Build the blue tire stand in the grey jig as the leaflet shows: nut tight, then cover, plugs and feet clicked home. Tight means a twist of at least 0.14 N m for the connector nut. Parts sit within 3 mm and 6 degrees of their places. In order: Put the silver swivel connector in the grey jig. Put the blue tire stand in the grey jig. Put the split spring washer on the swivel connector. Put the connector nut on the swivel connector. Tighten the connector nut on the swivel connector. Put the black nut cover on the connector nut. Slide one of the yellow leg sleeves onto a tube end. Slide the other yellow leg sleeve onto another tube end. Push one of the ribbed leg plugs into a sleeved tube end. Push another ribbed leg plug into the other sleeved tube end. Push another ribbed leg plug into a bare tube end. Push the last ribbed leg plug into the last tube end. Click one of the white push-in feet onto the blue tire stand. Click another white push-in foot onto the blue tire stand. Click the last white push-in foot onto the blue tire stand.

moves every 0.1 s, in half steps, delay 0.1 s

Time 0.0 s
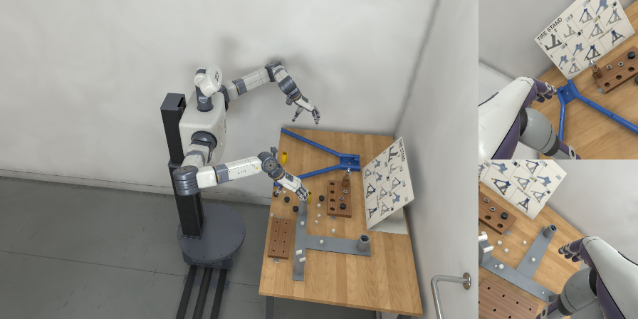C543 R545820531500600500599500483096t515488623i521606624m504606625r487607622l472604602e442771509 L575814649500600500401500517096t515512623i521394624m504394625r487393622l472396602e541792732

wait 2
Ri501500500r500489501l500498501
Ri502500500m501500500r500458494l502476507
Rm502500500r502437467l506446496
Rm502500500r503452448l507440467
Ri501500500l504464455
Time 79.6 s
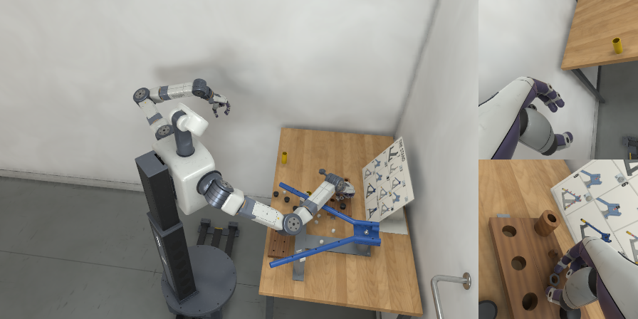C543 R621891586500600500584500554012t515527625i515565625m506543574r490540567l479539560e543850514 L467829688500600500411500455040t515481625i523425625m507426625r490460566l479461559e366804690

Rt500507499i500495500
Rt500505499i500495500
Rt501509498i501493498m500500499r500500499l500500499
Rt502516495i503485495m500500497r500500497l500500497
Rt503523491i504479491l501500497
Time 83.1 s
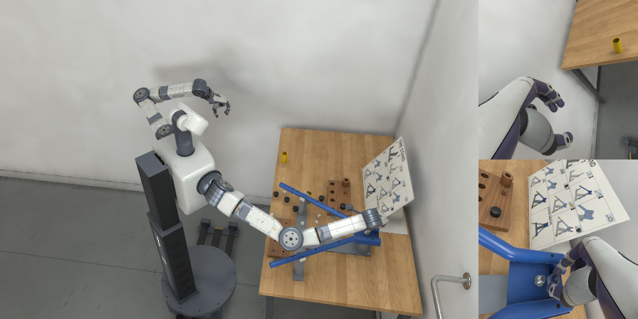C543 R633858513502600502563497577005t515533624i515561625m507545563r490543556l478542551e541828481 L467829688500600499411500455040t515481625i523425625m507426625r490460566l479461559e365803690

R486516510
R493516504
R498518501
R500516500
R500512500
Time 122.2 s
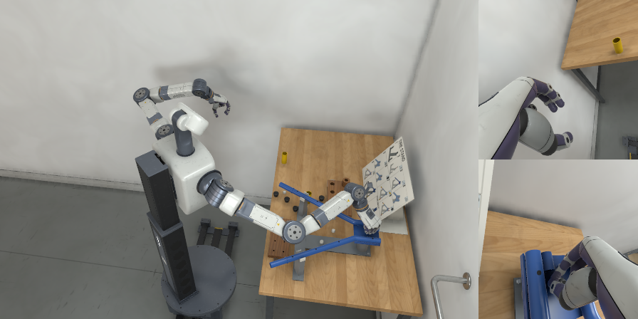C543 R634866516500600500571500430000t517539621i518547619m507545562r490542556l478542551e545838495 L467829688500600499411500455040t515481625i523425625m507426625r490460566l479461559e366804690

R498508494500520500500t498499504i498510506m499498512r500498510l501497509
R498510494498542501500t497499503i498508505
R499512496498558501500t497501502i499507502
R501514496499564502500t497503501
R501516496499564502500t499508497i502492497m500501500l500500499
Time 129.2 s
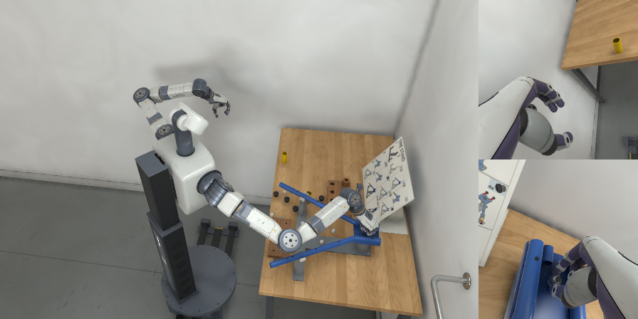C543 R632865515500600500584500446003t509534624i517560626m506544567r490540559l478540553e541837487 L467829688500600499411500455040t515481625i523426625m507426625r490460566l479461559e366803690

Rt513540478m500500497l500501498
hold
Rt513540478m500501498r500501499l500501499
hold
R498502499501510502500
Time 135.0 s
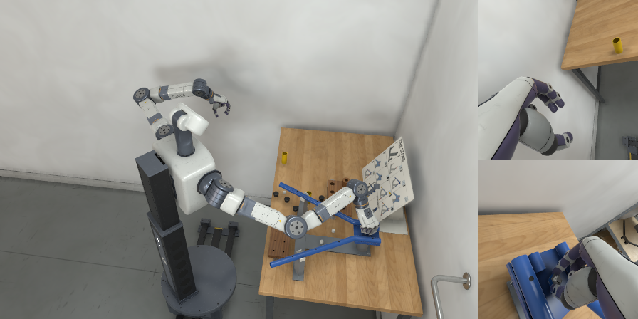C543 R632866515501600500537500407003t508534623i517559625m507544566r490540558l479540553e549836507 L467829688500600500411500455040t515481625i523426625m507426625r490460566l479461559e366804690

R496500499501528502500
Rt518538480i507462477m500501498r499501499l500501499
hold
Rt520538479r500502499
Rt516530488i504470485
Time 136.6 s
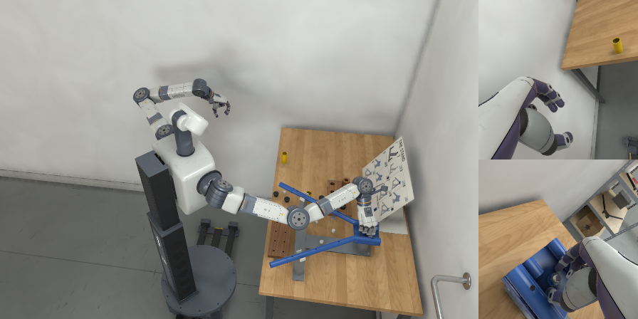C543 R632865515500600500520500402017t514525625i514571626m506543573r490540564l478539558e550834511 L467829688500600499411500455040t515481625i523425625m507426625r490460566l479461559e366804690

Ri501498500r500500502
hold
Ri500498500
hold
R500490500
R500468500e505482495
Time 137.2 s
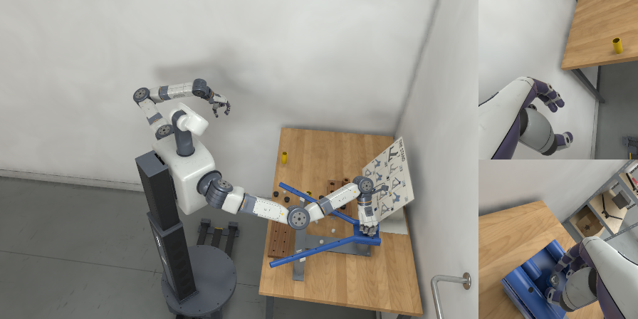C543 R632864515500600500520500402016t515525625i515569625m506543574r490540566l478539560e550833511 L467829688500600500411500455040t515481625i523425625m507426625r490460566l479461559e366804690

R497452511500498500500
R495448533500496500500
R489460559500492500500t500497500i500503500
R488480582500488500500e506486521
R482502594501486502500t501495500i500505500e505480511
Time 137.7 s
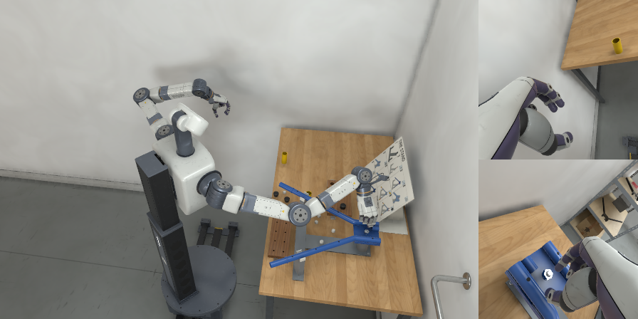C543 R630854525500600500525500403020t514523625i515571626m506543574r490540566l478539560e552829514 L467829688500600500411500455040t515481625i523425625m507426625r490460566l479461559e366804690

R477522598501482502500e503492512
R473540599502480501500t500498500e498518521
R471554599502478501500e493534527
R473558597502476499500
R477558596500476500500
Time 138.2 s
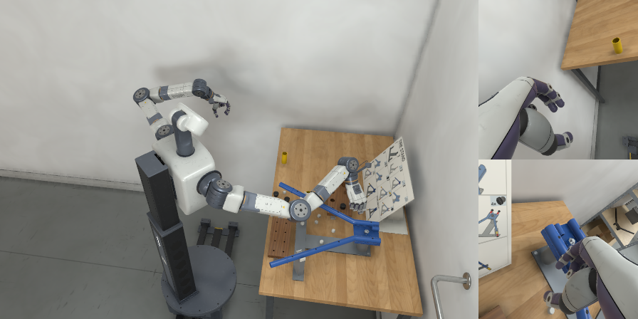C543 R624863548500600500540500409025t515519625i515574626m506543574r490540566l478539560e551833519 L467829688500600499411500455040t515481625i523425625m507426625r490460566l479461559e366804690

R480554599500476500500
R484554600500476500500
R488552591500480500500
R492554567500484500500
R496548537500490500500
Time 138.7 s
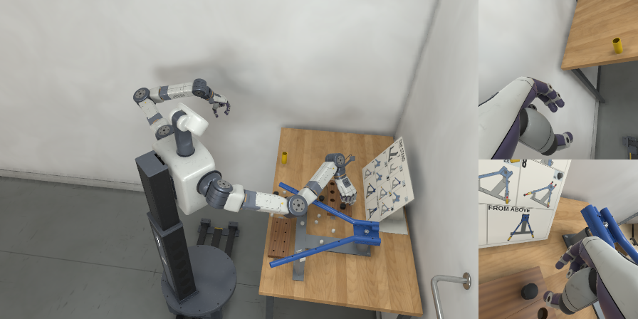C543 R620876571500600500556500417025t515519625i515574626m506543574r490540566l478539560e549839531 L467829688500600499411500455040t515481625i523425625m507426625r490460566l479461559e366804690

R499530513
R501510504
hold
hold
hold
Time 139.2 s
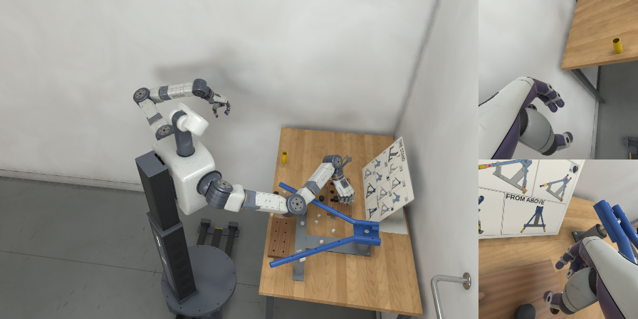C543 R620880572500600500558500418025t515519625i515574626m506543574r490540566l478539560e548840532 L467829688500600500411500455040t515481625i523425625m507426625r490460566l479461559e366804690

hold
hold
R491500513500494500500
R483500530500488500500
R474496547500478500500
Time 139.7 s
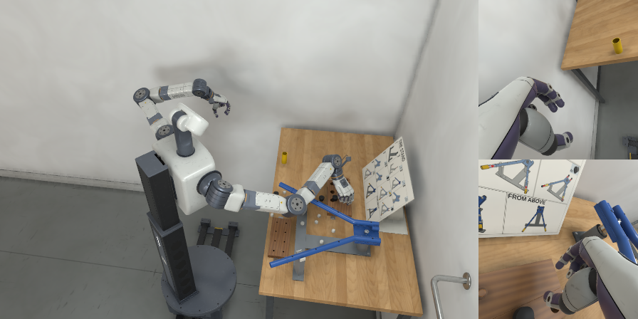C543 R618880575500600500561500421025t515519625i515574626m506543574r490540566l478539560e548841533 L467829688500600500411500455040t515481625i523425625m507426625r490460566l479461559e366804690

R471492554500472500500e499502502
R474486549500474500500
R480486539500478500500
R485500527500484500500
R490516517500488500500
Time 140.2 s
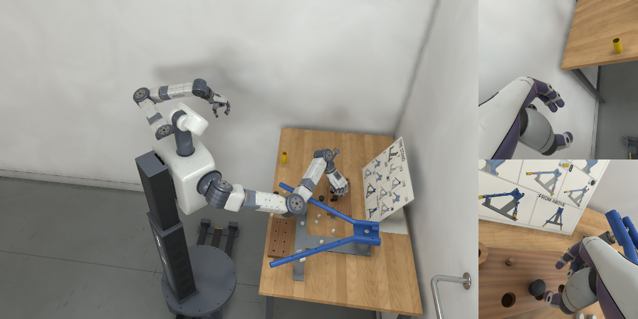C543 R613878585500600500575500434025t515519625i515574626m506543574r490540566l478539560e547841533 L467829688500600499411500455040t515481625i523425625m507426625r490460566l479461559e366804690

R496518507
hold
hold
hold
R502518499
R504538499
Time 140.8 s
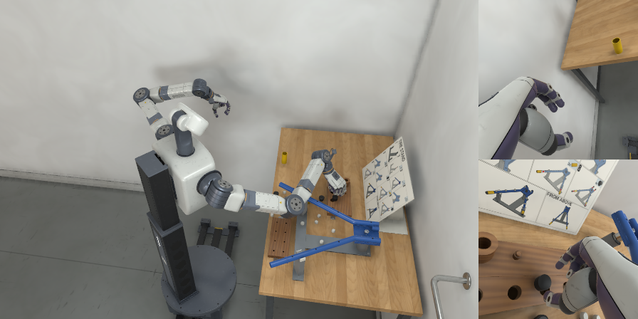C543 R612880586500600500577500436025t515519625i515574626m506543574r490540566l478539560e547843533 L467829688500600500411500455040t515481625i523426625m507426625r490460566l479461559e366804690

R504550499
R502546499
R500528500
hold
hold
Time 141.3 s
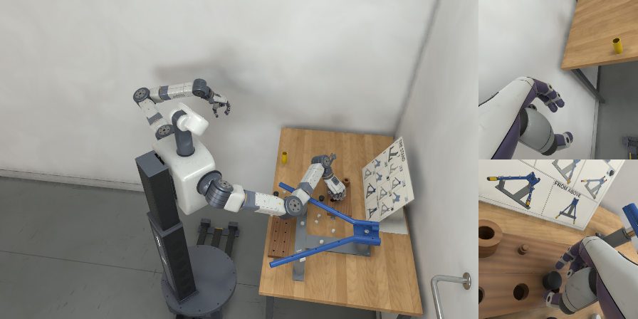C543 R613890586500600500577500436025t515519625i515574626m506543574r490540566l478539560e545846534 L467829688500600500411500455040t515481625i523425625m507426625r490460566l479461559e366804690

R500500500t500507500i500494500
hold
Rt500506500i500494500
Rt500505500i500494500
Rt500505500i500494500
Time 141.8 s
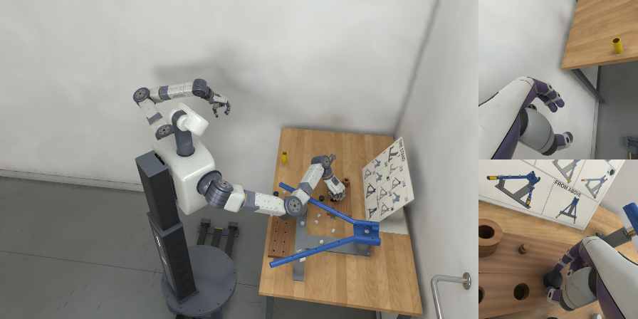C543 R613890586500600500577500436014t515527625i515568626m506543574r490540566l478539560e545846534 L467829688500600499411500455040t515481625i523426625m507426625r490460566l479461559e366804690

Rt500502499i500498499
Rt501508498i501492498m500500499r500500499l501500499
Rt501514496i502486496m501500497r500500497l501500497
Rt501518495i502483495
Rm500500497r500500497l501500497
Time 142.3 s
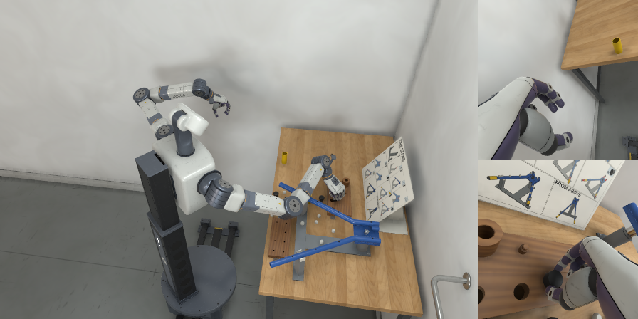C543 R613890586500600500577500436011t515528624i515566625m507543571r490540564l479539557e545846534 L467829688500600499411500455040t515481625i523425625m507426625r490460566l479461559e366804690

Ri502483495m500500497r500500497
Rm500500497r500500497l500500498
Rm500500497r500500497l500500498
hold
R499488498t502518495m500500497r500501497l500501498
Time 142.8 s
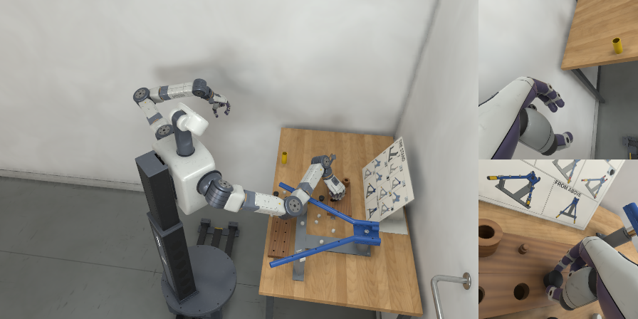C543 R613890586500600500577500436011t515528624i515566625m507543567r490540560l479539554e545846534 L467829688500600499411500455040t515481625i523425625m507426625r490460566l479461559e366804690

R502468491
R505448472500504500500m500500497l500501498
R509436443500506500500m500501498r500501498
R514436417500510500500e515476434
R517440404500510500500e513474426
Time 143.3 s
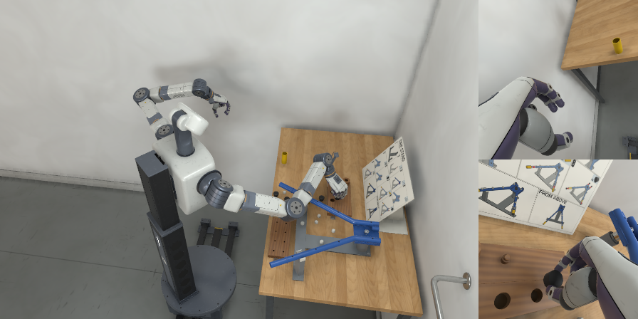C543 R614878577500600500574500433012t515529625i515566625m507544563r490542556l479541551e548842526 L467829688500600499411500455040t515481625i523425625m507426625r490460566l479461559e366804690

R518444400500512500500m500501499r499502499l500501499e509474427
R519444397500512500500
R522446399500512500500
R524444398501512502500
R524446400501512502500
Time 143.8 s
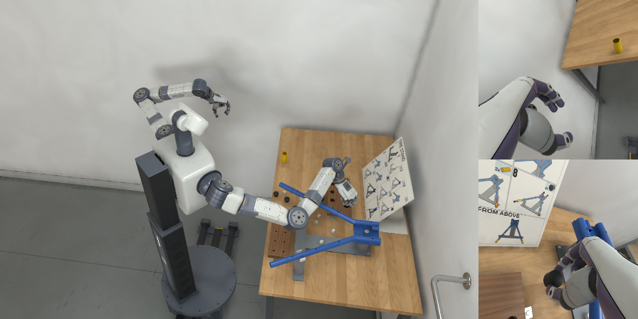C543 R619864552500600500567500426012t515529625i515566625m507545562r490543555l478542550e549836509 L467829688500600499411500455040t515481625i523425625m507426625r490460566l479461559e365804690

R526446397500512500500
R526452397500510500500
R528456393500510500500
R529468394498510501500e492468450
R526482399498508499500
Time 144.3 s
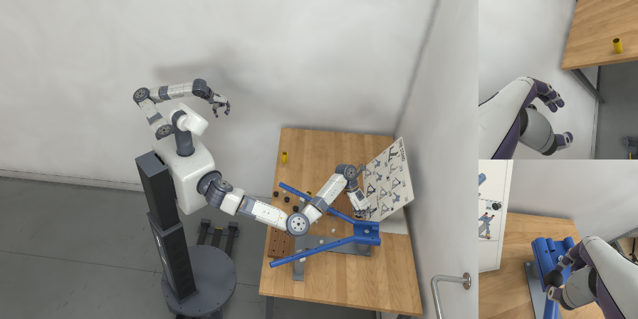C543 R626853527500600501561500420012t515529625i515566625m507545562r490543555l478542550e548829497 L467829688500600499411500455040t515481625i523425625m507426625r490460566l479461559e366804690

R522502415499506498500
R514524440
R508530469t500517495i503482495
R503518489
hold
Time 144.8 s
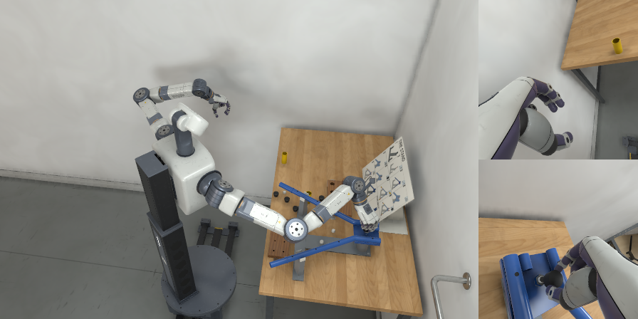C543 R629857513500600500558500419012t514529624i515566626m507545562r490543555l478542550e546828490 L467829688500600500411500455040t515481625i523425625m507426625r490460566l479461559e366804690

R500500500
hold
hold
R507506504502500499500
R513512509504500499500
R513516509
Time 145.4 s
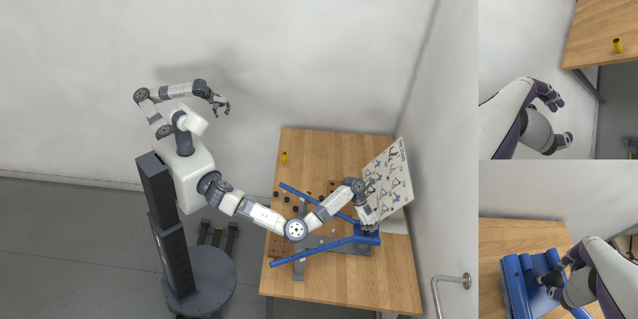C543 R630857514501600501558500419012t514529624i515566626m507545562r490543555l478542550e546829491 L467829688500600500411500455040t515481625i523426625m507426625r490460566l479461559e366804690

R505516505
R502516501t503517495
R500516500
R500516500
R500516500
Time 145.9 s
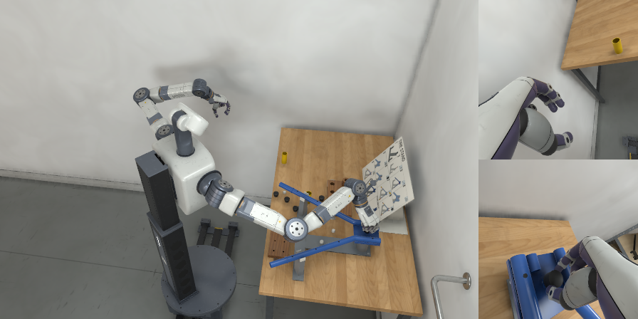C543 R632861515501600502558501419012t515529625i515566626m507545562r490543555l478542550e546830492 L467829688500600500411500455040t515481625i523426625m507426625r490460566l479461559e366804690

R500510500
hold
hold
hold
R500504500t502528489i505473489m500500501r500500501l500500501
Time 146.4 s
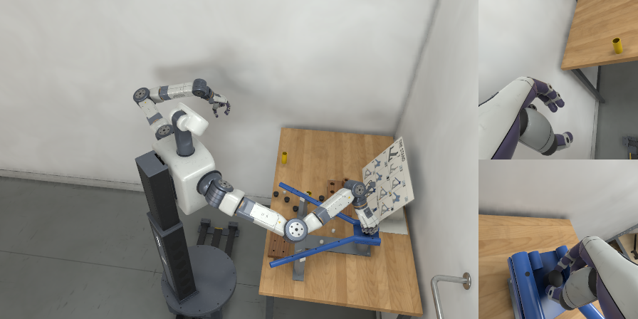C543 R631863515501600502558501419012t515529625i515566626m507545562r490543555l478542550e546831492 L467829688500600500411500455040t515481625i523425625m507426625r490460566l479461559e366804690

R500510500t504540480i507461479
R500516500t505540480i503460478
R500520500t512539481
R499524498i504460478r500500499
R499526498t515539481i505461479
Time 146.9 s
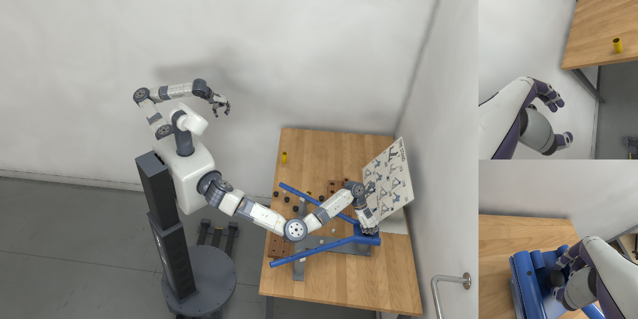C543 R632864515502600502559500419009t508531623i518565625m507545563r490543556l478542551e545832492 L466829688500600499411500455040t515481625i523425625m507426625r490460566l479461559e366804690

hold
Rt516540480m500500499
R497516497t512539480
R497506497
R499500496
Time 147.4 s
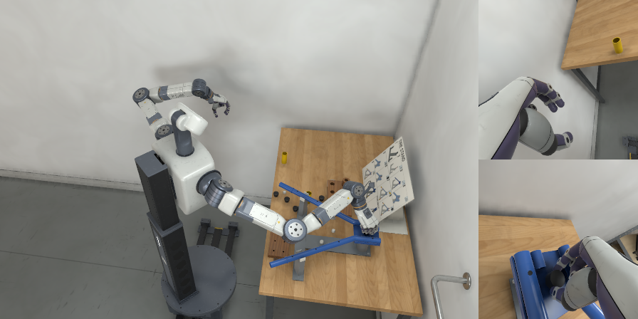C543 R632864515502600502559500419010t508531623i517565625m507545562r490543556l478542551e545832492 L466829688500600499411500455040t515481625i523426625m507426625r490460566l479461559e365804690

R497494497
R497494497
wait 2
R497498497t509531488i504469486
R497500497t503511497i501489497
Rt500499500i500501500
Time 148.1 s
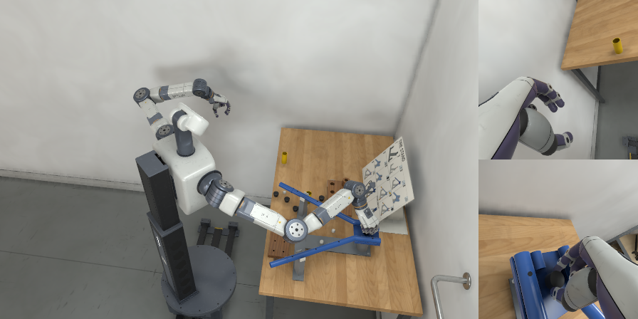C543 R632864515502600502559501419011t507529623i517565625m507545562r490543556l478542551e546831492 L467829688500600499411500455040t515481625i523426625m507426625r490460566l479461559e366804690

Rt500497500i500503500
Rt500496500i500505500
Rt504490500i499509500m500499505r500498504l501498502
Rt506492501i499507500m500498507r500499503l500499503
Rt506496501i499502500m500499508r500498506l501498505
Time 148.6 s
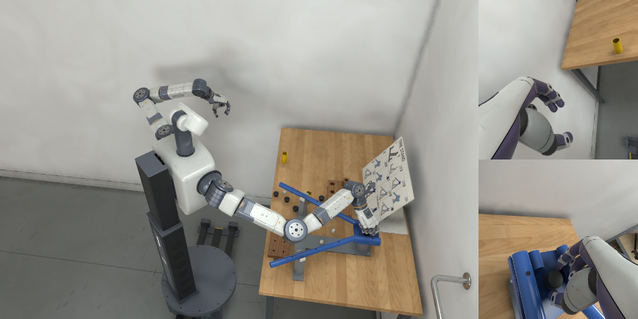C543 R631864515501600502558501419025t511520624i516575625m507544567r490542559l478540553e546831492 L467829688500600500411500455040t515481625i523425625m507426625r490460566l479461559e366804690

Ri499498500m500500506r500500504l500500504
Rt502501500i499498500m500500504r500500504l500500502 Li500499501m500501500
Rm500500503r500500502l500500502 Lt500507501i499491502m499510495
Rt501501500r500500502 Lt500518501i495480501m498522480
Rr500500502 Lt500526499i493475498m499527461
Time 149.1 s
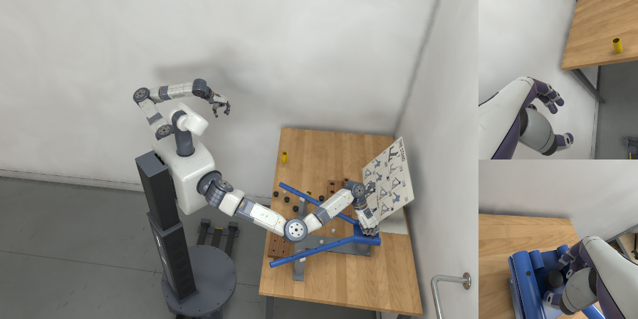C543 R632864515501600502558501419024t515520624i515573625m507543574r490541564l478540558e546831492 L467829688500600500411500455047t514489626i522415627m505439617r490460566l479461559e366804690

Rl501500501 Lt501523497i494480496m501518458
Rr500499501 Lm501506474
Rr500499501l501500501 Lm501501490
Li499499500m500500497
hold
Lm500500499
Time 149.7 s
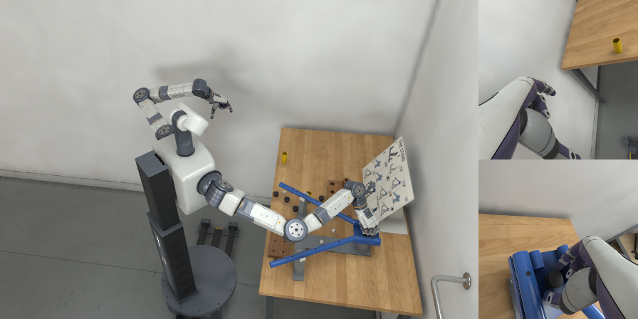C543 R632864515501600502558501419023t515520624i515573625m507543574r490540566l479539559e546831492 L467829688500600500411500455072t515512623i515394623m506456575r490460566l479461559e366804690

hold
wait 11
R500478500 L521512494t500491502i500509502
R496456501500498500500 L546526487498502499500t500484504i500515504m500500498r500500499
R486438508500490500500 L573540480496502499500t500491501i500508501m500500499r501500500
R471442516500478500500 L587546476493502498500t500492500i500503500
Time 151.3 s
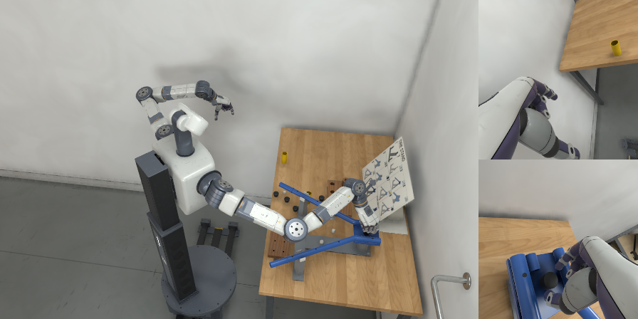C543 R630857515501600502560501420023t515520624i515573625m507543574r490540566l479539559e546829491 L474833686501600498410500456053t515500626i515407627m506456573r490460566l479461559e372803693

R454452527500468500500 L594550474493504496500t500497499i500503499m500500501
R439466536500462500500e477488448 L596552473493504496500t500490501i500512501m500500499r499499498l500500499
R435476541500460500500e475486447 L598554473493504496500t500498499i500502499m500500501r499500500l500500501
R436484539500460500500 L598552473493504496500t500499499i500506499l500500501
R440488537500458500500 L596552473493504496500t500500499i500500499m500500501e592510510
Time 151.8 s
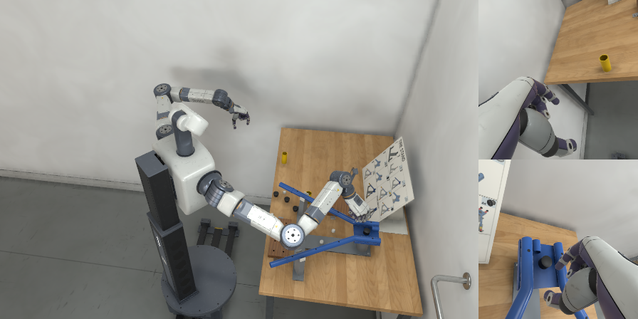C543 R617849523502600502581500442023t515520624i515573625m507543574r490540566l479539559e541826480 L498846679503600491409499459043t516493624i515414625m506456574r490460566l478461560e395804700

R442488537501458502500 L598552473490504494500t499496500i500505500
R443488534501458502500 L598548473490504494500t500495500i500505500
R445488534501460502500 L600548472490504494500t500495500i500505500
R446486531500460500500 L601544474493504496500t500496500i500505500
R446486531500458500500 L603542474493502496500t500496500i500504500
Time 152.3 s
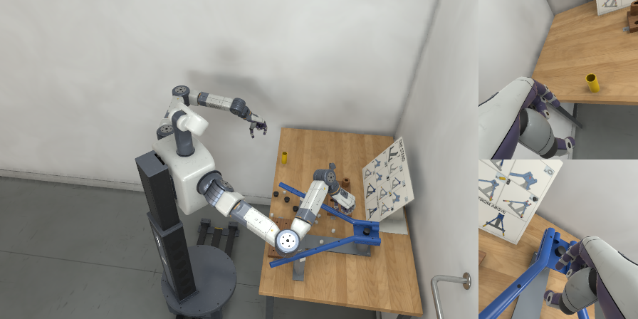C543 R603846532501600501596499473023t515520624i515573625m507543574r490540566l479539559e535822470 L522858672505598483407499462034t515488624i515421625m506456574r490460566l478461560e418809699

R448484529500458500500 L603540474493502496500t500496500e592520479
R448484531501458502500e479474470 L603540474492502494500t500496500
R450482530501460502500 L599544477495504495500t501491499i501510499m500500499r500500499l501500499
R450480530500460500500 L591548477495504495500t500499500i500501500m500500499r501500500l501500500
R448482529500460500500 L567554481i500498500m500500501r501500500
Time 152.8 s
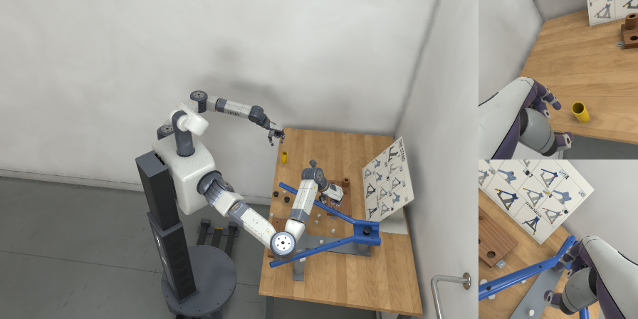C543 R590841539501600501600499508023t515520624i515573625m507543574r490540566l479539559e531816464 L547869666507597477406499465022t516480624i516429625m506456574r490460566l479461559e440815692

R448480531500458500500 L544548486497500497500m500500501r500500501
R446478531501458502500 L521532494r499500500
R443478534501460502500
R441476535500460500500
R439476536500460500500
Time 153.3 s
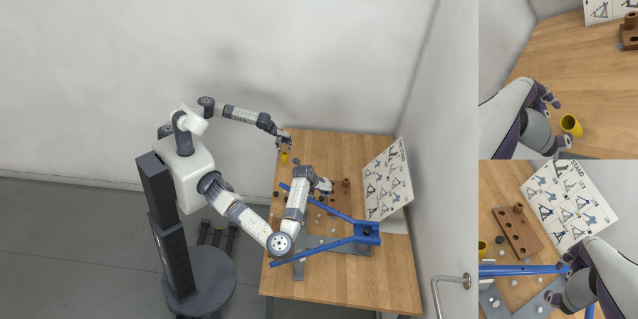C543 R577836547500600500591499541023t515520624i515573625m507543574r490540566l479539559e528812461 L553875664509597476406500465028t515483624i515424625m506456575r490460566l479461560e446819689

R435474537501458502500
R434474539501460502500
R436476539501464502500
R443478534500472500500
R465486522500482500500
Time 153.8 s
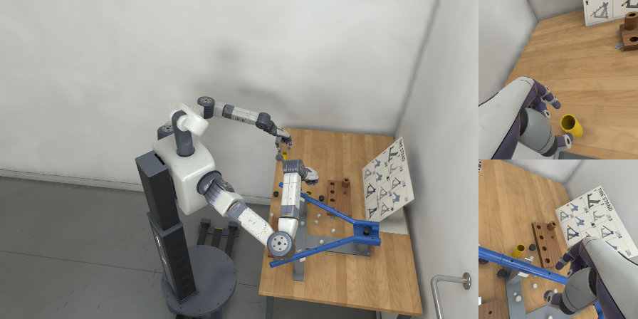C543 R561830556500600500574500567023t515520624i515573625m507543574r490540566l479539559e530814463 L553875664509597476406500465028t515483624i515424625m506456575r490460566l479461560e446819689

hold
hold
hold
R500500500
L500504500
L502520499
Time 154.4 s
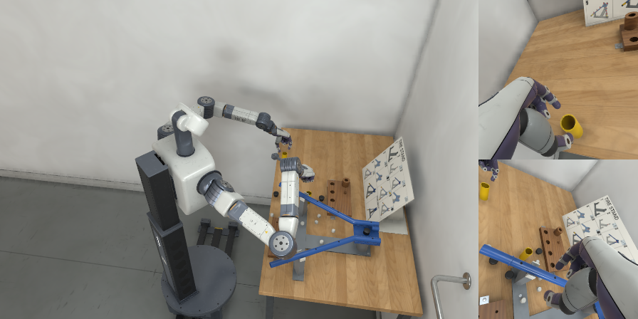C543 R559830557500600500572500569023t515520624i515573625m507543574r490540566l479539559e531815464 L553875664509597476406500465028t515483624i515424625m506456575r490460566l479461560e446819689

L503536497
L503546495
L503544495
L501530498
hold
